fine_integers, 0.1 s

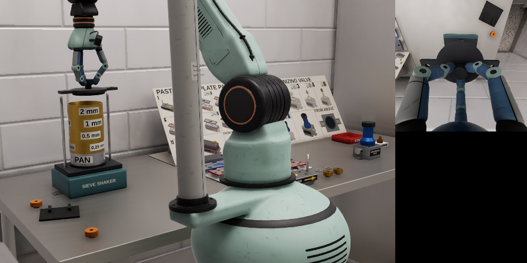R 548 140 330, -1 0 -100, 49 87 -1, 22, tips 0 -22 144, 16 8 145, -16 8 145. Base. Camera -766 706 460, 79 -58 -20, -59 -81 0
54827,14012,32973,-7992,-30247,75,2200,0,-2174,14431,1571,796,14518,-1569,809,14514,0,0,0

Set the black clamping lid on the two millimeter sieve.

57584,13978,32565,-8020,-30293,52,712,0,451,12888,-1950,-1215,11569,2003,-1101,11522,0,1,1
